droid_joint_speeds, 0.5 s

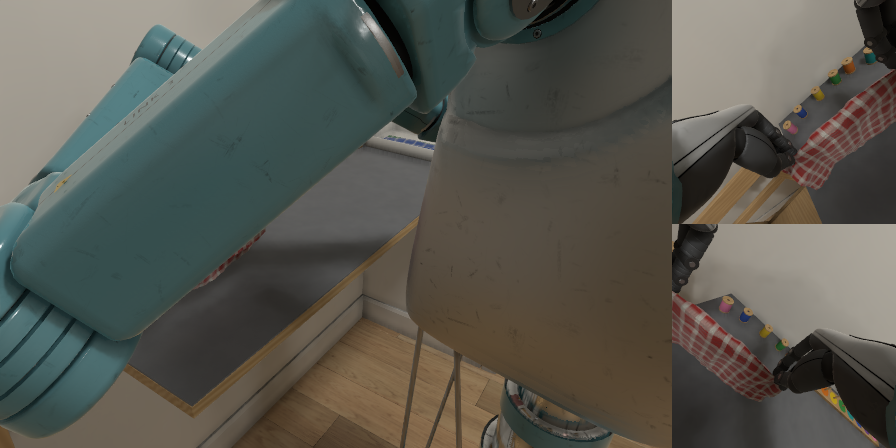R joints 42 -11 -51 88 -1 -90 40, 479 99 170, 1 0 -100, 97 24 1, 0, tips 14 47 123, 21 54 125, 4 43 123. L joints 23 51 -30 129 23 -89 59, 436 284 171, 1 0 -100, -97 -24 -1, 0, tips 13 -40 123, 22 -46 124, 3 -47 124. Torso joints 361. Base. Camera -115 488 461, 63 -61 -47, -68 -73 3

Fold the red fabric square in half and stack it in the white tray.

[0.00, 0.01, 0.00, 0.01, 0.00, 0.00, 0.00, 1.00, 0.000, 0.000, 0.000, 0.000, 0.000, 0.000, 0.000, 0.000, 0.000, 0.01, -0.01, -0.01, 0.00, 0.00, -0.01, 0.00, 1.00, 0.000, 0.000, 0.000, 0.000, 0.000, 0.000, 0.000, 0.000, 0.000, 0.000, 0.057, -0.078, -0.086]
